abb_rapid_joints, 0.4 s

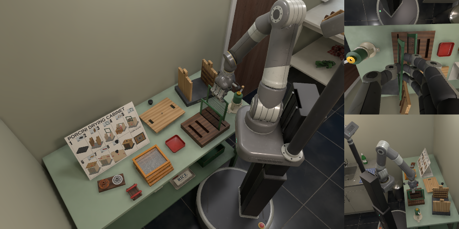R joints 98 17 35 140 -18 30 -103, 225 -292 257, 8 5 -100, 76 64 9, 0, tips 0 -11 175, 30 10 178, 0 11 177, -30 11 177. Torso joints 981. Base. Camera 371 781 1357, 9 -63 -77, -99 -13 -1
MoveAbsJ [97.7,17.5,34.8,140.4,-18.1,30.4,-102.8], vmax, fine, tool0;
g_MoveTo 0.0;
Set_thumb [0.0,-11.4,174.9];
Set_index [30.3,10.3,177.7];
Set_middle [0.0,10.7,177.0];
Set_ring [-30.3,10.8,177.4];
Set_torso [981.5];
Set_base [0.0,0.0,0.0];

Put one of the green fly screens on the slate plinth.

MoveAbsJ [92.2,7.0,30.0,135.1,-8.0,39.5,-98.4], vmax, fine, tool0;
Set_thumb [0.0,21.6,154.9];
Set_index [30.3,-9.2,168.9];
Set_middle [0.0,-6.4,168.6];
Set_ring [-30.3,-6.7,169.2];
